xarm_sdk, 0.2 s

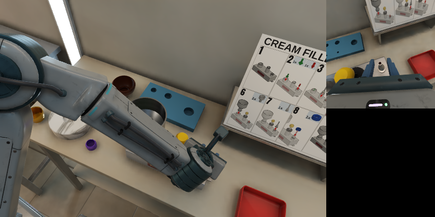R 550 -245 166, 66 -8 -75, -13 -99 0, 36. Camera 219 -242 765, 53 26 -81, 51 -86 6
arm.set_servo_cartesian([550.2, -244.9, 165.7, -179.9, -41.7, -7.4])
arm.set_gripper_position(277)

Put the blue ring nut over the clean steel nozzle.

arm.set_servo_cartesian([543.3, -243.7, 175.6, -179.9, -41.7, -7.4])
